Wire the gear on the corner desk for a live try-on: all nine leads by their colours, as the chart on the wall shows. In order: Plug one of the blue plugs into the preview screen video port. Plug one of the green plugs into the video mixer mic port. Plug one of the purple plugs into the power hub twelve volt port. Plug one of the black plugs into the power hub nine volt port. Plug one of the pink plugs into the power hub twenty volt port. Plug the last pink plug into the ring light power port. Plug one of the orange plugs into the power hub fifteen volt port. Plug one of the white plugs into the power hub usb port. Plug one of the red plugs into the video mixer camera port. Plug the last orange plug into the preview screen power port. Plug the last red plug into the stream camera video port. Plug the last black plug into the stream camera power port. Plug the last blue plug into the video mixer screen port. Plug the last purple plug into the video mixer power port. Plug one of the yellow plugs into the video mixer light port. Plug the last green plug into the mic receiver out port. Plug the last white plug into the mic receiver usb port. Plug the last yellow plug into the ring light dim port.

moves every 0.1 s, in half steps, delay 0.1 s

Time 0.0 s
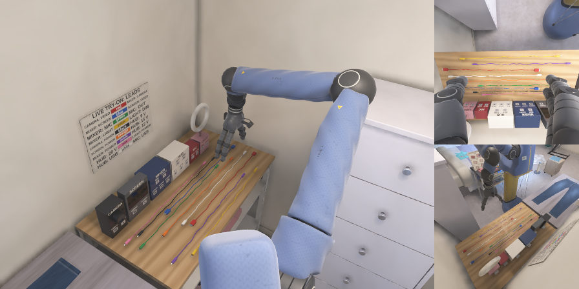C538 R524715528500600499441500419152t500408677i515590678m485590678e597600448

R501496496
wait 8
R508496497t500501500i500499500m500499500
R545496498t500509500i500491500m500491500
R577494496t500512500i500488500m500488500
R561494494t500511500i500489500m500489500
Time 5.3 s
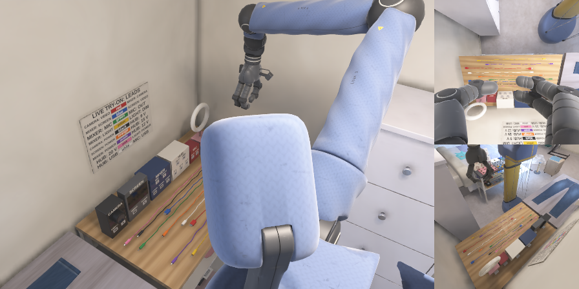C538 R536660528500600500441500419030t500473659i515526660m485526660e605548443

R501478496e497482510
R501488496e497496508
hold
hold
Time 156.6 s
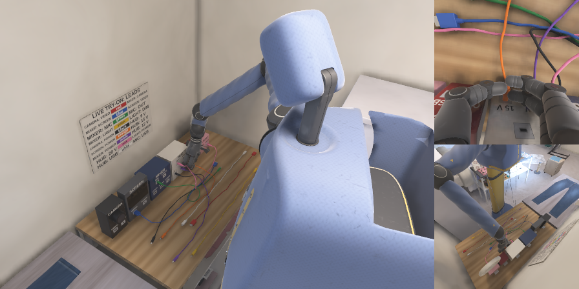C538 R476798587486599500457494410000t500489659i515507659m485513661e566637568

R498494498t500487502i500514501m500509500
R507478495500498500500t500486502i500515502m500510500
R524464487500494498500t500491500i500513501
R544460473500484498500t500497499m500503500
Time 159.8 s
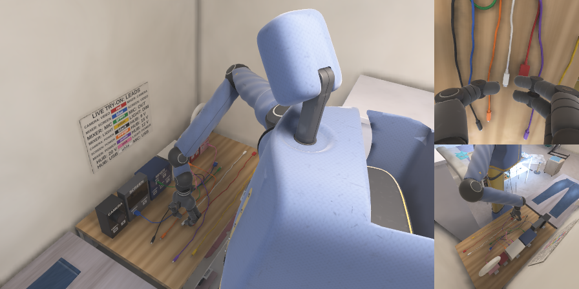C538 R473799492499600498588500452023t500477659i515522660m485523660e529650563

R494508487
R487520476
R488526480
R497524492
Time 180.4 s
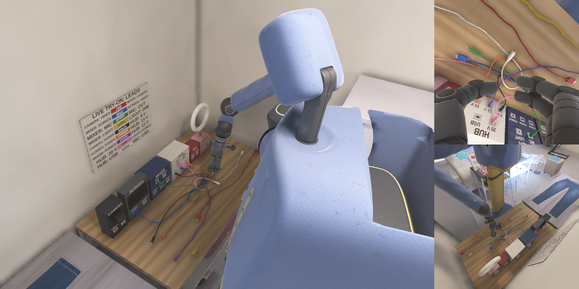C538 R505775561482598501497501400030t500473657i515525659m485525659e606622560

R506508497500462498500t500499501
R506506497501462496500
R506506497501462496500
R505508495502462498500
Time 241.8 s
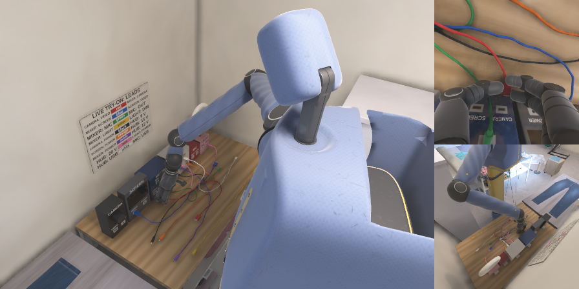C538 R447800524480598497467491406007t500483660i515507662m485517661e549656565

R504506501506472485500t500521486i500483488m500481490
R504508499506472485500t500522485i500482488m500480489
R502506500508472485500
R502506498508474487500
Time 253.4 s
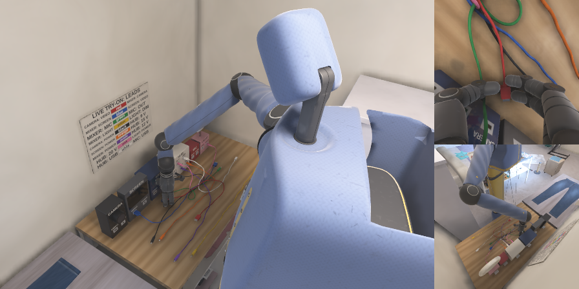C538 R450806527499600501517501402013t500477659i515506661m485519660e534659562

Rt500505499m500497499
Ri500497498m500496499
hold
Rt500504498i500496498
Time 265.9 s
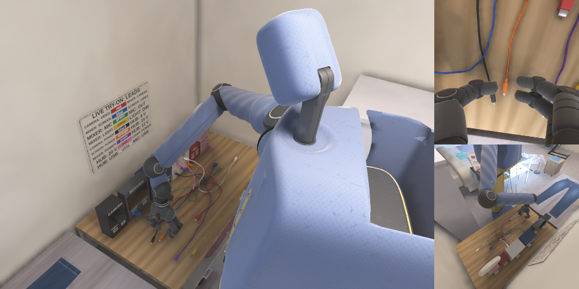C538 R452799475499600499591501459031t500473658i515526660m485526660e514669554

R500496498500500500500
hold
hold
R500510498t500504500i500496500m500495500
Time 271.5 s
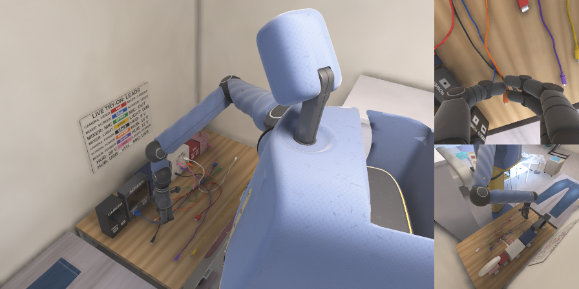C538 R449786485495600498547500412000t500488658i515504660m485512660e523662559

R496498532500538502500t500519487i500484490m500483491
R496500532500538502500t500516490i500487492m500485493
R494502531500538502500t500513492i500489494m500488494
R492504531500538502500t500515490i500487492m500486493
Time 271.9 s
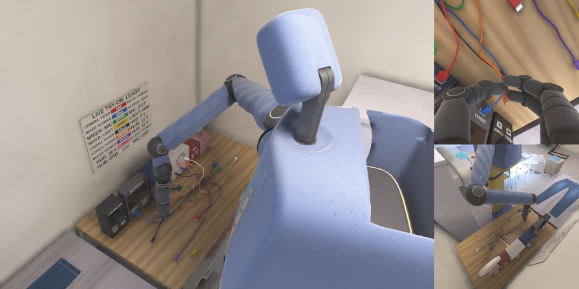C538 R448786492493600499521500402000t500488658i515504660m485512660e528661560

R492508529502538502500t500513492i500490494m500488494e512498504
R490514527502538502500t500511494i500491495m500489495e506502501
R489518521499538504500t500512492i500490494m500488494e506506499
R490522517499538504500t500515491i500488493m500486493
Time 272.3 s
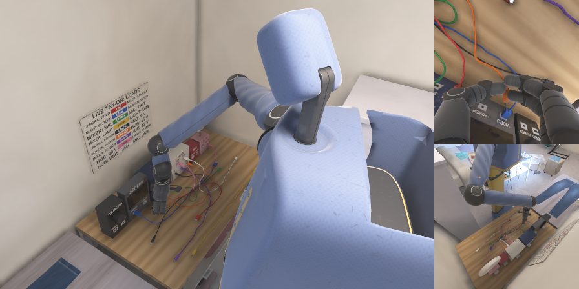C538 R445790499492600501488500401000t500487659i515504660m485512661e530661561

R490524517502538502500t500513492i500490494m500488494
R486524514502538502500t500512493i500491494m500489494
R480522514502538502500t500513492i500490494m500488494
R480518512502536502500t500515490i500488492m500486492
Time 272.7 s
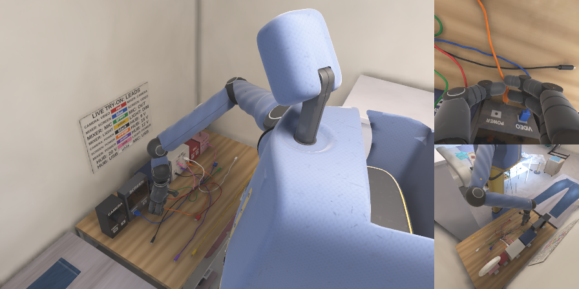C538 R443795503491600504464501407000t500487659i515504660m485512661e529664560

R478512513502530502500t500517488i500486490m500484491
R478506513500520502500t500519486i500485489m500483490
R483502508500512502500t500519487
R490500503502508502500t500516490i500487492m500486492
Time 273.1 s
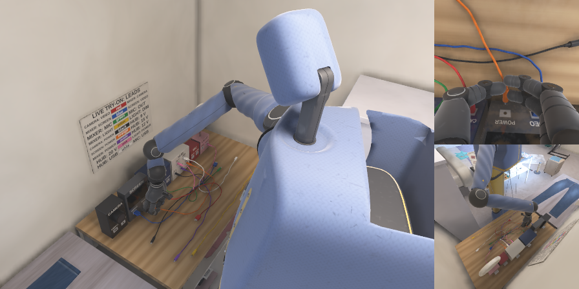C538 R438798506491599506446500416000t500487659i515503660m485512660e526667558

Rt500513492i500490494m500489494
Rt500512493i500491495
R500496498500500500500
hold
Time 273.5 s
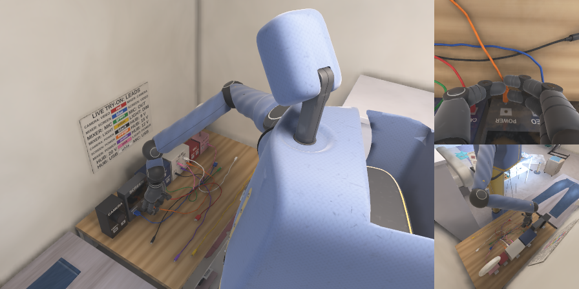C538 R437798506491599507444501417000t500487659i515503661m485512661e525667558

hold
hold
R490494503498500498500
R481492508497502496500
R479492507499502496500
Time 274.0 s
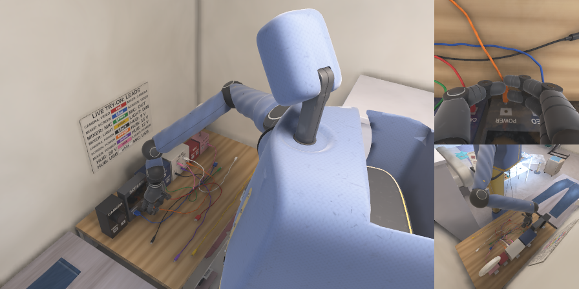C538 R435798507492600506444500417000t500487659i515503661m485512661e524667557

R485496506
R492498503
R496500501
R498500502
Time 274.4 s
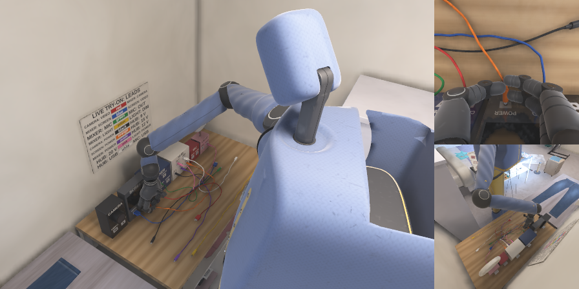C538 R432798509494600505443501418000t500487659i515503661m485512661e522667557

R498500502
R496498501t500513492i500490493m500488494e494496499
R494496501t500516490i500488492m500486493
R492496503t500518488i500486490m500484491
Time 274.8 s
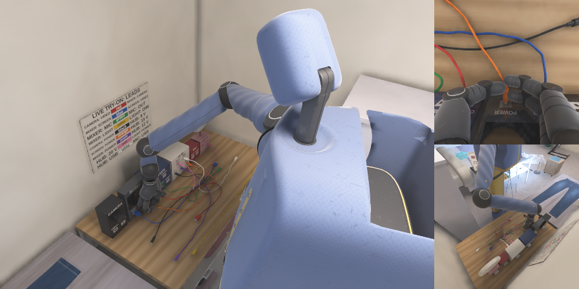C538 R432798509494600505444501417000t500487659i515503661m485512661e521667557

R489496505t500520486i500484489m500483490
R487494506t500522484i500483487m500481488
R485494508t500523482i500481486m500479487
R483494510
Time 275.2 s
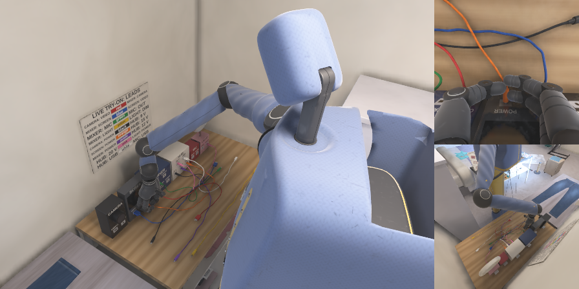C538 R431798510494600505444501417000t500488659i515503661m485512660e520667556

R483494510
R485494508
hold
hold
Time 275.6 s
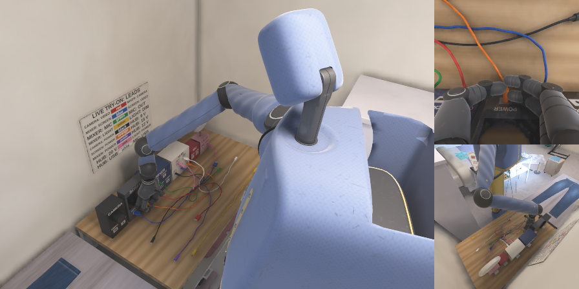C538 R430798510494600505444501417000t500488659i515503660m485512660e520667556

hold
R491496505t500521484i500483487m500481488
R496498501t500508493i500498494m500493494
R498498500t500490498i500518499m500511499
R500494498500500500500t500480502i500522500m500517500
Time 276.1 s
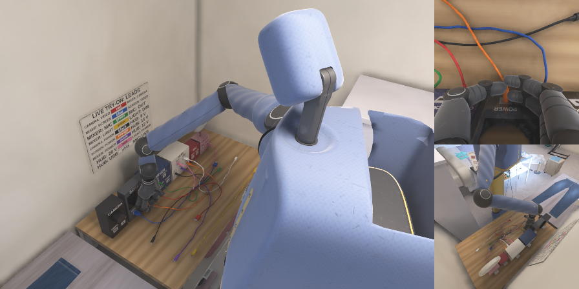C538 R430798510494600506444501417000t500488659i515503660m485512660e520667556

R505478495500494500500t500477503i500527501m500521501
R513462490500486500500t500484503i500517501m500514501
R526460485500476500500t500494501m500506500
R541470481500468498500t500501500i500502500
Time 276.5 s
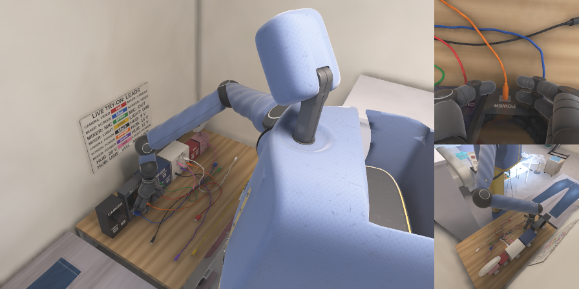C538 R431795510493600505448501415041t500466660i515529660m485531660e521665557

R549482480500464498500t500502498
R549490478500462500500
R549496480500464500500e531484512
R551498480500464498500
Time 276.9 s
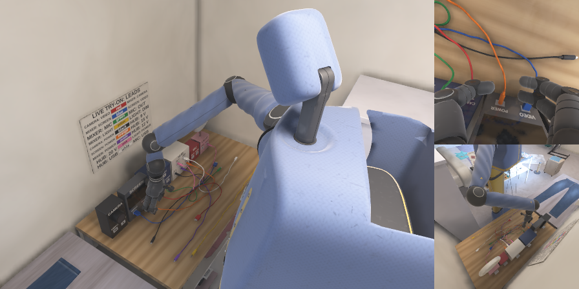C538 R441791505492600503474501403043t500467659i515532660m485532660e529661561

R552496485500462498500
R554496489498462498500
R554496491498464500500
R555496495500464500500
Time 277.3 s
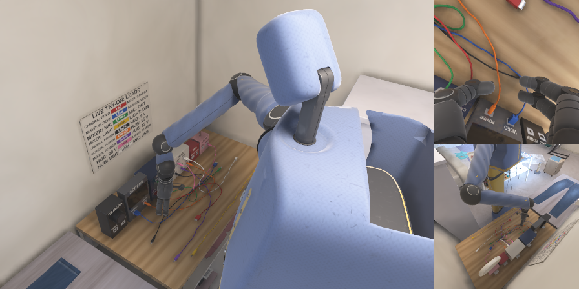C538 R451791503492600501499501400042t500467658i515532660m485532660e535659562

R553496495500462500500
R553496499500462498500
R554498501500464498500
R553498499500464500500
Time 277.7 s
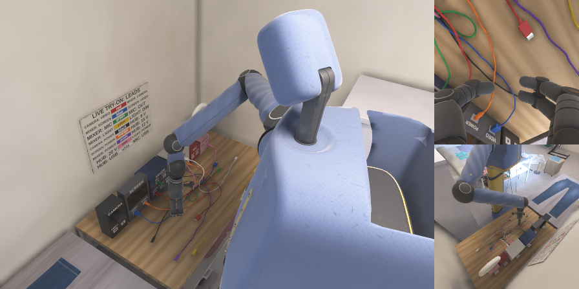C538 R463790502493600499529501404042t500467658i515532660m485532660e546655565

R555496499500464500500
R552496501500464500500
R552496501500464500500
R553496499500462498500
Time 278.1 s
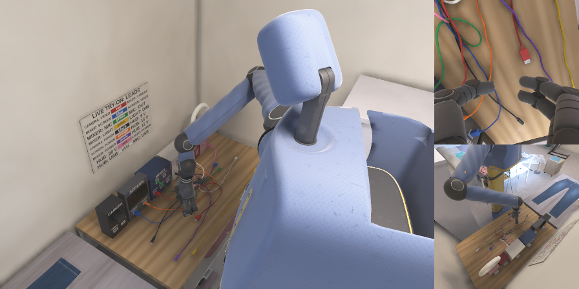C538 R475790503493600497554501416042t500467658i515532660m485532660e555651566

R553496495500462498500e534478504
R551500493500464500500e534476504
R545510494500464500500
R538522491500466500500
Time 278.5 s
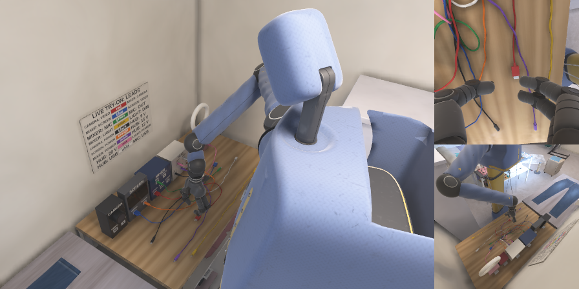C538 R484790502495600496573501432042t500467658i515532660m485532660e560648566

R523532493500474500500
R508532497500484500500
R500524498500490500500
R500512498
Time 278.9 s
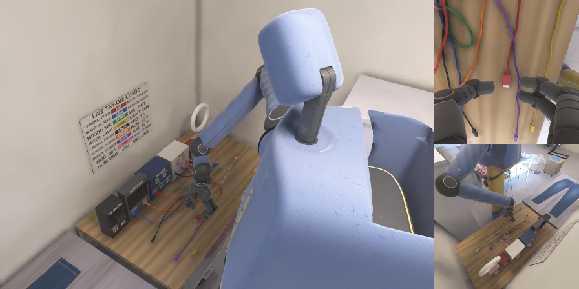C538 R490797501496600495585501447042t500467658i515532660m485532660e561650566

R501504496500498500500
hold
R500496498
hold
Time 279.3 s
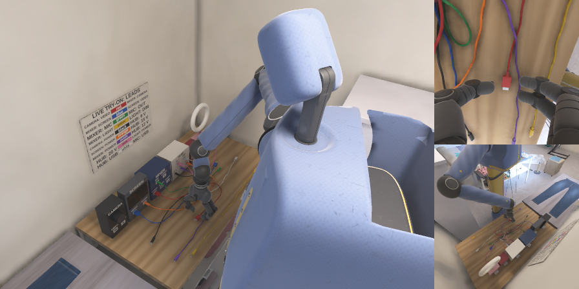C538 R490799501496600494586501450042t500467658i515532660m485532660e560651566

hold
hold
R492508483504502499500t500505500i500495500m500495500
R486520470506504497500
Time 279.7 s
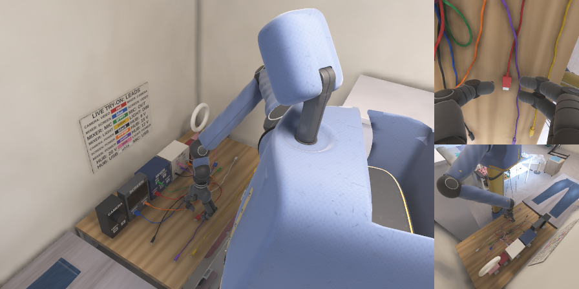C538 R489799501496600495586501449042t500467658i515532660m485532660e560651566

R489524474t500505500
R495524489t500503500i500496500m500496500
R501520496t500499500i500499500m500499500
R502516498t500507496i500493497m500493497
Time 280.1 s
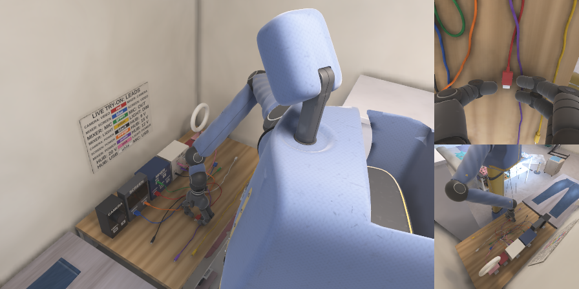C538 R487805497498600497585501448031t500472658i515526660m485526660e553657564

R502510498t500501499i500498499m500498499
R502504500t500509496i500492497m500492497
R507502509t500497502i500502502m500502502
R512502520t500504500i500497501m500497500
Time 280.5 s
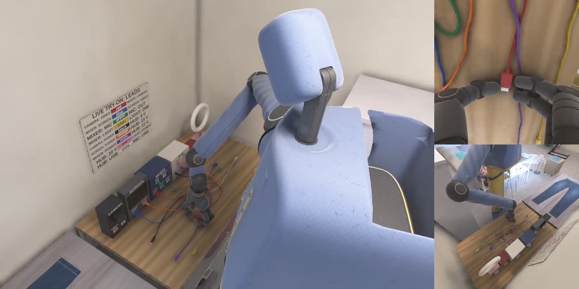C538 R488806497498600497585500448021t500478656i515522657m485521658e553658564

R517500526t500496503i500504504m500504502
R517500524i500505505m500504502
R512504516m500505502
R507506507i500506505
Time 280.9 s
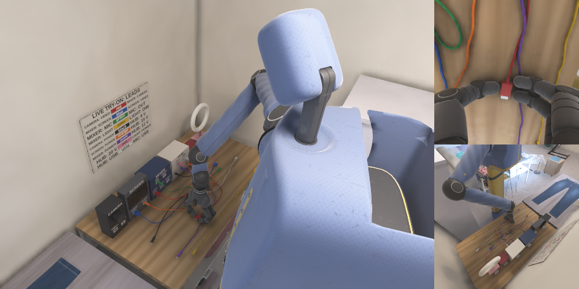C538 R490806502498600497585500448025t500475658i515522658m485524660e557656565

Ri500506504m500503501
R504508501i500507505
Ri500508505
Ri500508506
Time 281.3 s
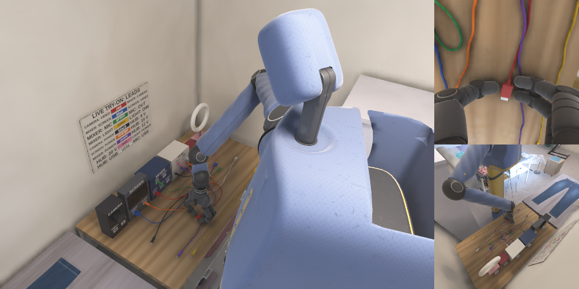C538 R490806502498600497585500448027t500474659i515522658m485525660e557656565

hold
R506506501i500509506
Ri500509507m500502502
Ri500510507
Rt500505500i500502505m500497501
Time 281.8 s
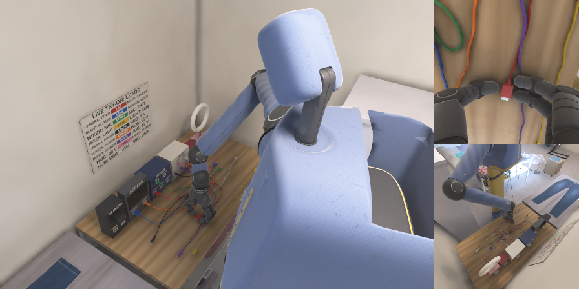C538 R490806502499600497585500448028t500474659i515523659m485526661e557656565

R510500503i500498502m500495500
R511494507t500505500i500497501m500494499
Rt500503500i500496501m500494499
Rt500503500i500495500m500494499
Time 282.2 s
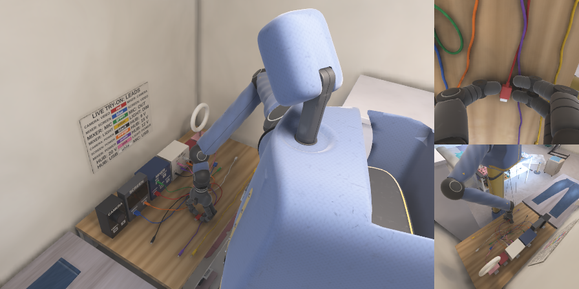C538 R491806504498600497585500448019t500479659i515520660m485521660e558655565

Rt500503500m500495500
Rt500503500i500495500m500495500
Rt500498500i500495500m500501500
hold
